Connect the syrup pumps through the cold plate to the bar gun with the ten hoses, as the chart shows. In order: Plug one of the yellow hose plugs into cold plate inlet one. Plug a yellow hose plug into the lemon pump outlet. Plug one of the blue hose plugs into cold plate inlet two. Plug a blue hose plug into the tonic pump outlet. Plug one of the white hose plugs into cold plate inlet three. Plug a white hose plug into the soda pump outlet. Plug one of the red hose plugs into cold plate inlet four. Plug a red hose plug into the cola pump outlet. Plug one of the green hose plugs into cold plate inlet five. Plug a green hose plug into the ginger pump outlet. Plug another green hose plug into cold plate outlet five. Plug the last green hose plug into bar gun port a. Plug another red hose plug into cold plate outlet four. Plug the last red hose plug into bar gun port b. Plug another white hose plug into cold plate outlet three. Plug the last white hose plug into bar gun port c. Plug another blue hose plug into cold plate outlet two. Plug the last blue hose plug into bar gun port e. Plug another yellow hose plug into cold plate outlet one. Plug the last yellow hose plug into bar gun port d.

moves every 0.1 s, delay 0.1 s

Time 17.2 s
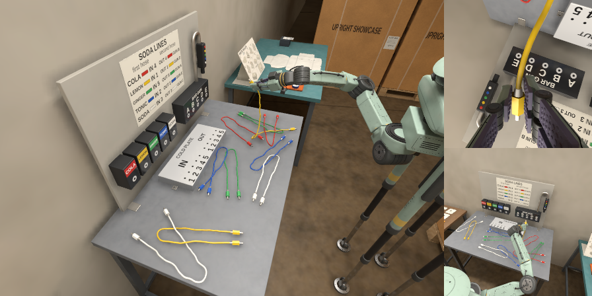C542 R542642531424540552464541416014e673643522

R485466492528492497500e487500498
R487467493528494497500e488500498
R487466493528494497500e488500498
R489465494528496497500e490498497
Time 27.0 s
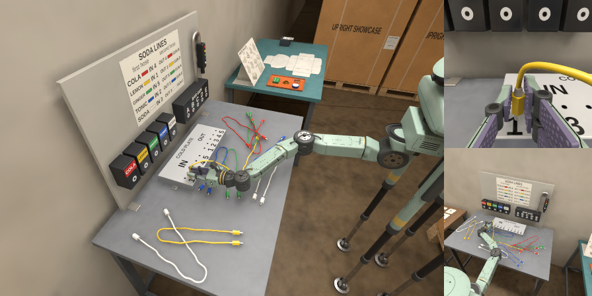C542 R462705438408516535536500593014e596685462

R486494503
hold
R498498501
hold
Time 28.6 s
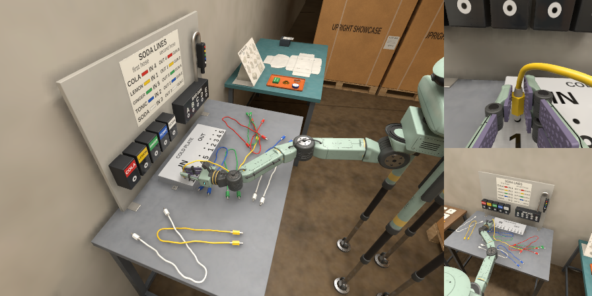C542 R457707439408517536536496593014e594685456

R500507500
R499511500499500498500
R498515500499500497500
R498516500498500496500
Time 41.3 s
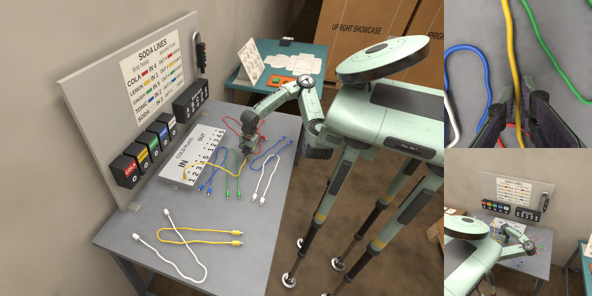C542 R535723484502600503417500556005e607647533

hold
hold
hold
hold
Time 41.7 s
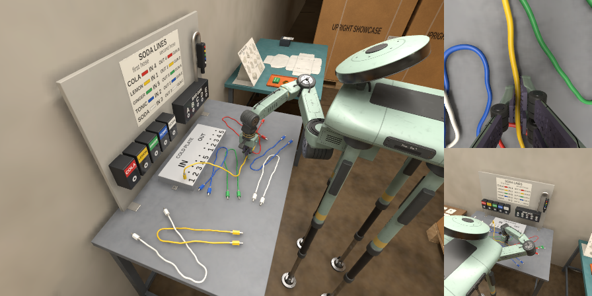C542 R535723484502600503417500556005e607647533

R498500494e493496498
R495500487e486494498
R492499479
R490498473
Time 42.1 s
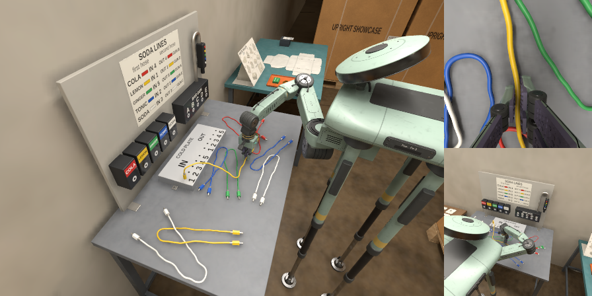C542 R533723480502600503417500556005e601645532

R489495470e469484491
R489493470e472458478
R489490471e477442467
R490488475499499500500e483456471
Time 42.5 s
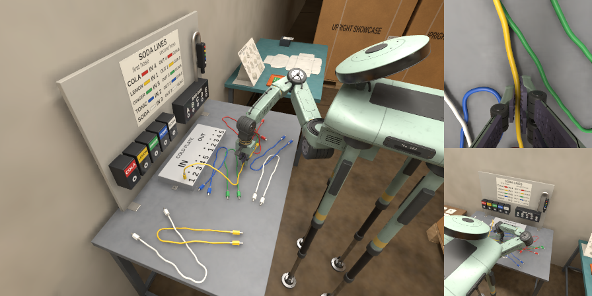C542 R528720467502600504417500556005e589630524

R494491485
hold
hold
hold
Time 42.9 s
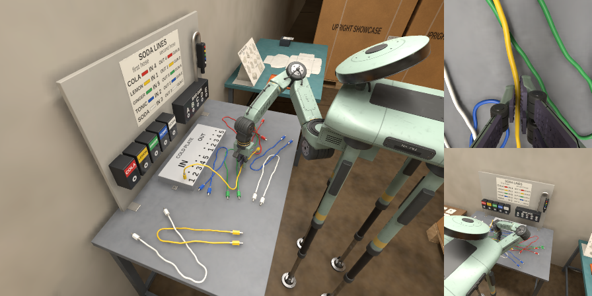C542 R527718463502600503416501555005e587625520

hold
hold
R500500500
R500498497500498500510
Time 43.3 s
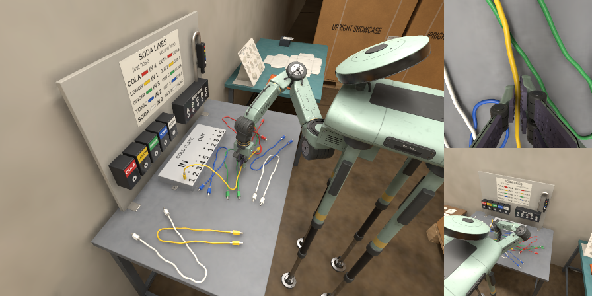C542 R527718463502600503416501555005e587625520

R499495493500495500500e495504502
R498492487500490500497e490511505
R496490481500486501496e483517506
R495491477500484500500e475521505
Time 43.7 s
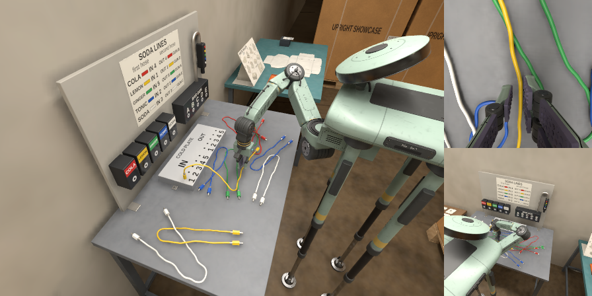C542 R526716459502600503411500546012e585627521

R494495474501482500500e468524503
R493502474501486500500e464527500
R493508472500491500500e465521496
R494515477
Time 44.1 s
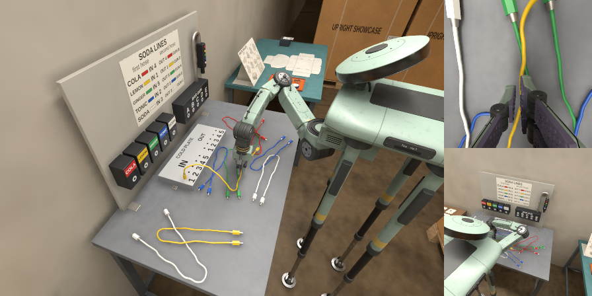C542 R523715447501600504403500525006e569639521

R496522483
R497523489e485500492
R499520495e493492492
R500512499e499491495
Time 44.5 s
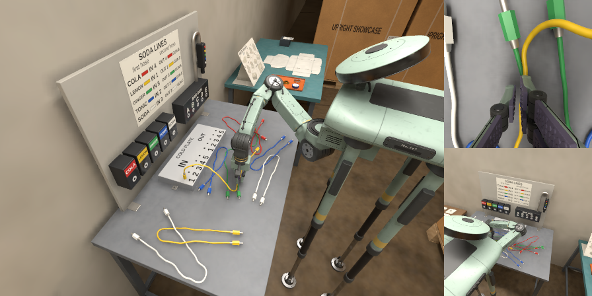C542 R522722442500600504403499525005e562638517

R501512499e499498498
R501512499499499499523
R501512499
hold
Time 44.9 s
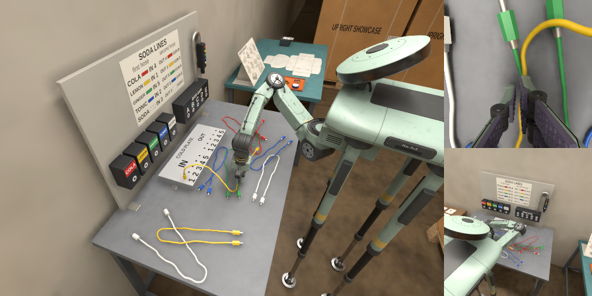C542 R522722442499600504403498524011e563636517

hold
hold
hold
R504503498e497506502
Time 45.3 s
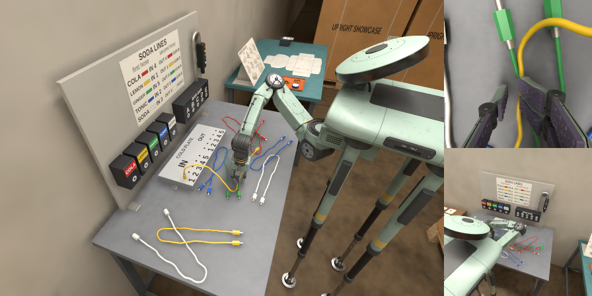C542 R521724442499600504403498524025e562637517

R504494498e498511505
R503482502500500498526e501515508
R502470507502501499500e506512509
R504468516503501499500e515503510
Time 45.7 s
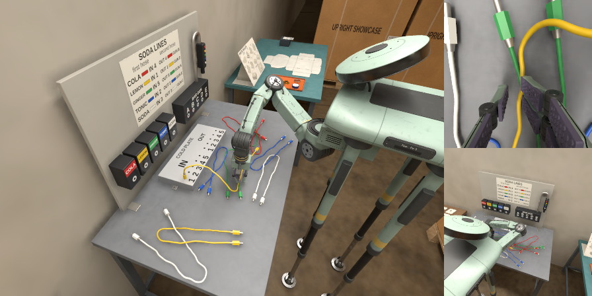C542 R522717443501600504403499524032e563642520

R507477527503500499500
R509487536503500499500
R510492540503501499500
R510494540503501498500
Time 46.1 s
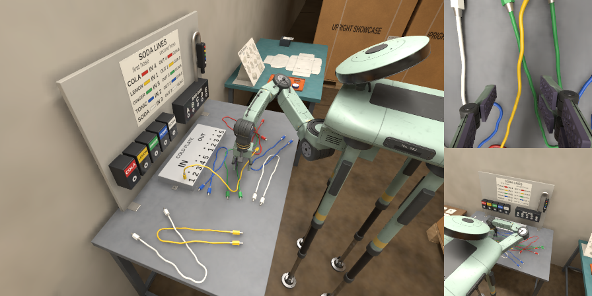C542 R525710457501600508403499525056e576642526

R511495541504500498500
R510495540504500499500
R510495540504501499500e536500509
R509497536e532500506
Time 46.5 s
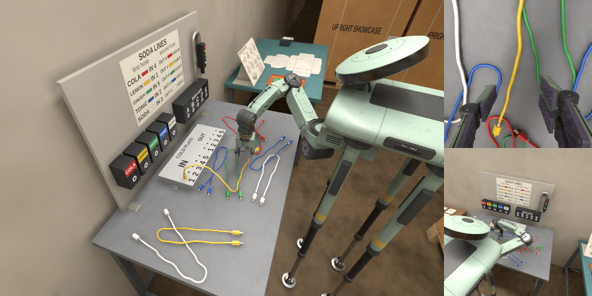C542 R530707474503599513403500526056e591643530

R507501526502500499500
R504502516502500499500
R502501507
hold
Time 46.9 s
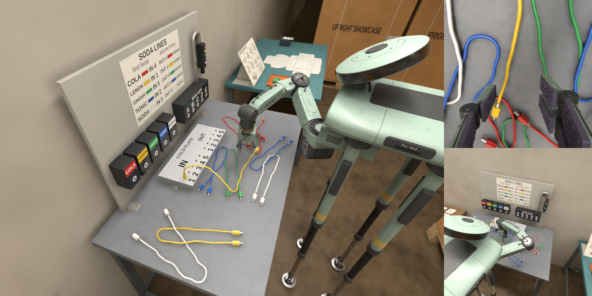C542 R532708481504599515403500526056e597644532

hold
hold
R500496500500500500476
R502491502500501500500
R508486510500505501500
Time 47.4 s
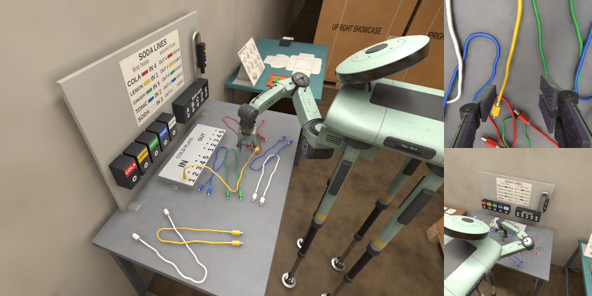C542 R532707481504599515403500526056e597643532

R516484518499511501504
R525486527498516501500
R530492533498518500500
R525507527499514500500
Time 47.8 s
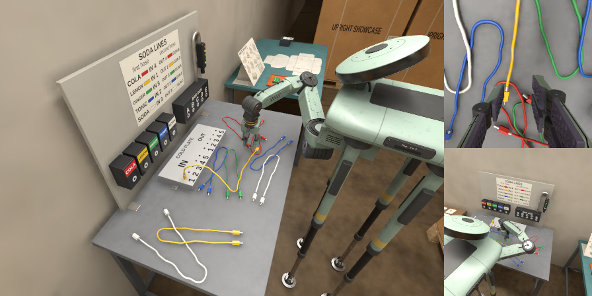C542 R538701489505599513408499539039e610643532

R516519518499508500500
R507520509500503500500
R503514503
R500507499
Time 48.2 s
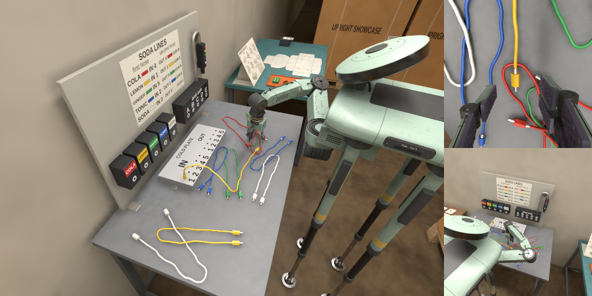C542 R546707497506599511415499552056e623649532

hold
hold
hold
R502505503500500500467e504500499
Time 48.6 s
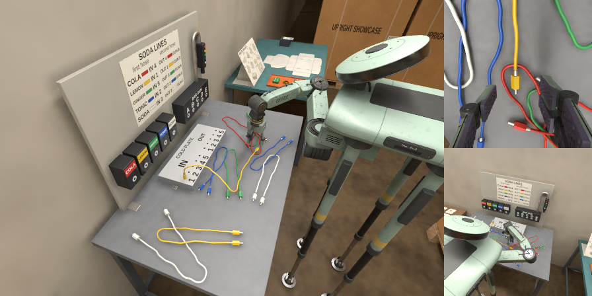C542 R546708497506599511415499552056e622649532

R504512505499500500500
R507519508498500501500
R507523509498499501500
R506524507498499501500
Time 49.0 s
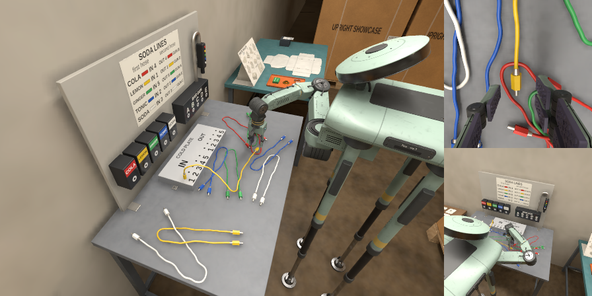C542 R548714500505599509415500552041e625651532

R504521505
R502516503
R501512501
R501509500
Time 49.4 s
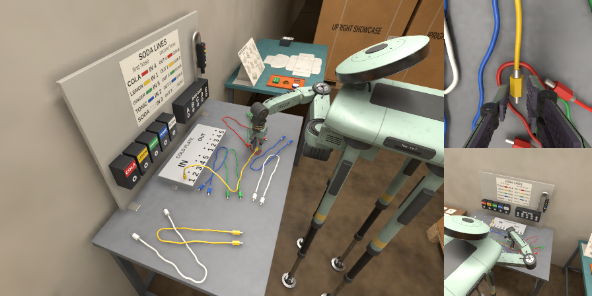C542 R549722501505600508414500551023e629657533

R500506500
hold
R500504499
R498504496
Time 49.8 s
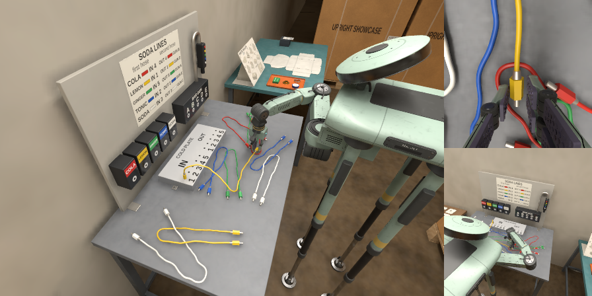C542 R549723501504600508414499551022e629658533

R496504492
R494505489
R494505488
R496505491
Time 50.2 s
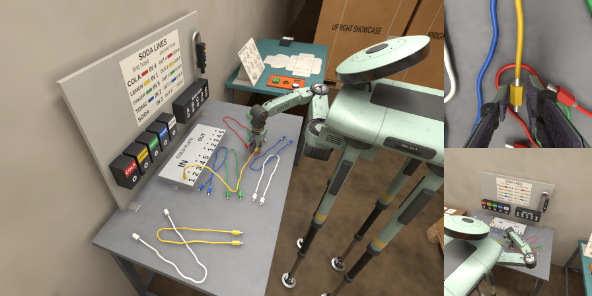C542 R548723499504600509414499552022e627658534

R498506495499499499478e495498501
R500506497
hold
hold
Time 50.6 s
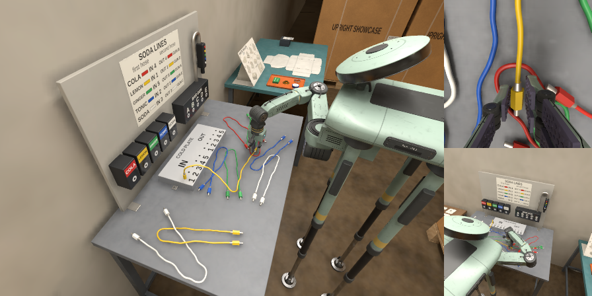C542 R547723498503600509414498552017e625657534

hold
hold
hold
hold
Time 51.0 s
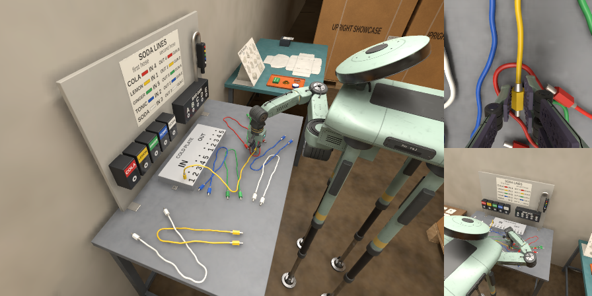C542 R546723498503600509414498552015e625657534

R502500497
R502492497
R499477497499499499500
R496461497499497500500
R491449494498490501500
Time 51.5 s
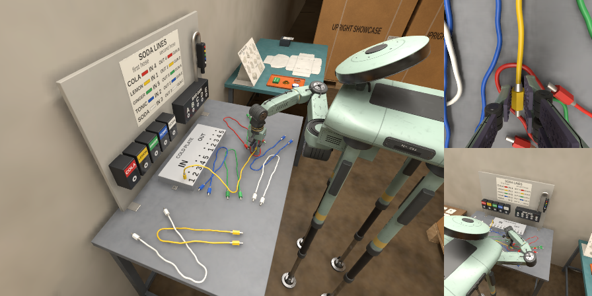C542 R547719497504600508414500551015e625656533

R486444490496483502500
R480441486495480503500
R475443482494479503500e473484500
R470446478495479504500
